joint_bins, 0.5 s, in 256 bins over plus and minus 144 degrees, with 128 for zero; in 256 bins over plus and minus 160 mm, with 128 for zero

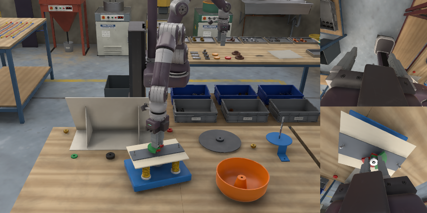R joints 104 39 26 74 0 40 -62, -52 -639 161, 0 0 -100, -67 -75 0, 25. L joints 18 17 1 112 0 50 -18, 399 300 333, 0 0 -100, 0 -100 0, 94. Torso joints 839. Base. Camera -105 -1801 914, 5 89 -45, 100 -4 2

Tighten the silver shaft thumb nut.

128 128 128 128 128 128 185 0 128 128 128 128 128 128 128 255 128 128 128 128
